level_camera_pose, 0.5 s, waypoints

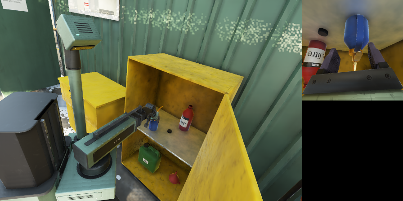R 121 686 929, 28 86 43, -94 15 31, 67. Base. Camera 809, 7 48 88, 99 -14 0
R530671482528586543406515531067 B500500500

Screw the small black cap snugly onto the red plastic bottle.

R539671476530585543429550451067
